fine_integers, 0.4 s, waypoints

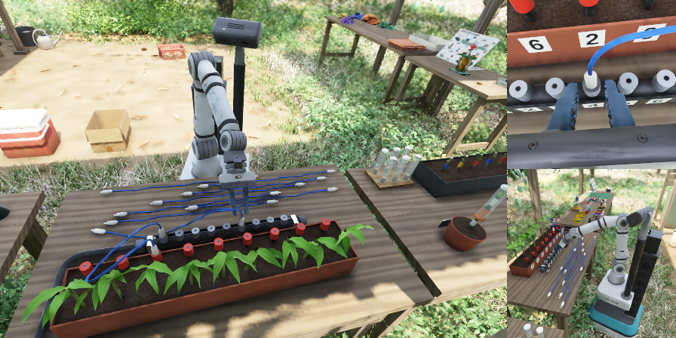R 563 197 92, 69 16 -71, 25 -97 2, 28. Base. Camera 1111 208 726, -77 3 -64, -2 100 6
56333,19707,9244,-28130,-3633,-11624,2842,0,0,0

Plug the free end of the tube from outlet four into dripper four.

48992,16797,12777,-29512,-6887,-9270,2842,1,0,4
